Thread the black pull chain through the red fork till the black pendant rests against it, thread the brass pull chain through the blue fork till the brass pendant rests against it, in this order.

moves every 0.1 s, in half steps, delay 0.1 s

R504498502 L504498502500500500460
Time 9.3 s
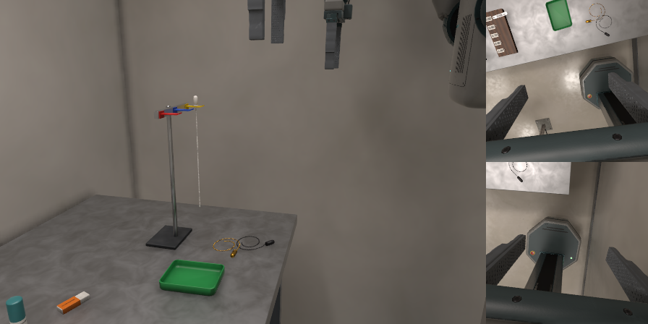C515 R564502522500600500532500595128e618378558 L512488422500600500532500595128e564409355

L506500498500500500460
L508506491500498500460
L512516474498496501460
L518528459498494501460
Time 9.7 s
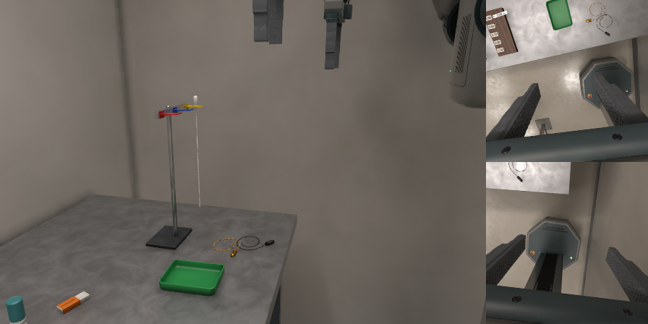C515 R564502522500600500532500595128e618378558 L513489421500600500531500595071e564410355

L526544440500492500473
L532558422500490500500
L537574407500488500500
L542584397500486503500
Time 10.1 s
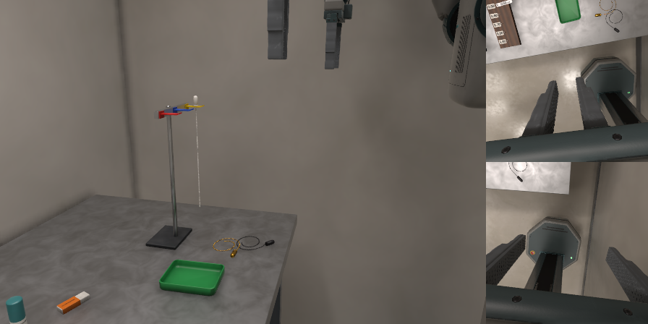C515 R564502522500600500532500595128e618378558 L517497410500600500526500597029e568416345

L545594395498482501500
L545600398498480501500
L541596414498482501500
R503500503 L534582438500484500500
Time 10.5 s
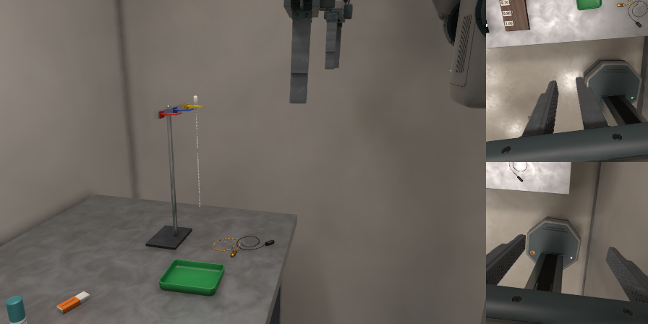C515 R564502521500600500532500595128e618378558 L523512394499600500517500599029e578436328

L527568454497486500500
L523562462497488500500
L523574465497486500500e520692483
L527594467498482501500e530710496
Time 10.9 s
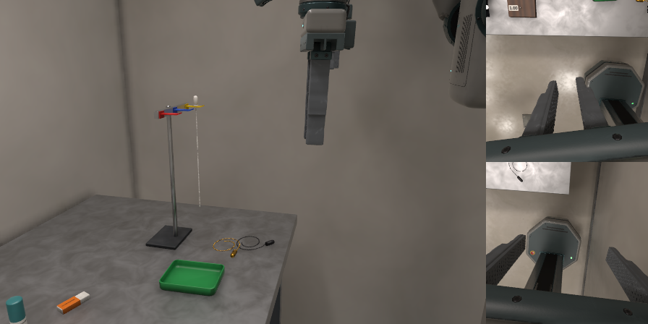C515 R564502522500600500532500595128e617378559 L528527383498600501507499600029e584462319

L530616470498474501500e545664501
L530628486498470501500e544594500
L527630511496470501500e525556502
L519624539497472503500e497544513
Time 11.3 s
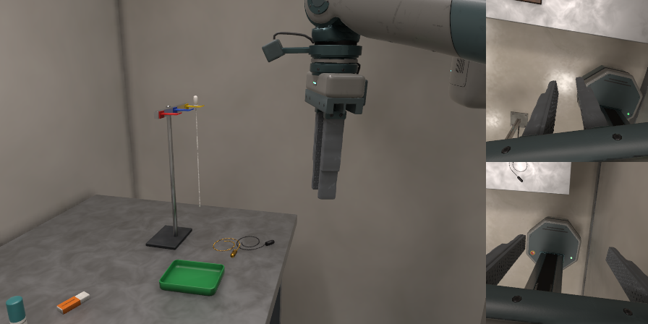C515 R564502521500600500532500595128e618378559 L532545379498600501495499600029e590494319

L510614562498474501500e477568529
L503602578500476503500e469600547
L497590591501478502500e460618564
L494584606500480503500e447612575
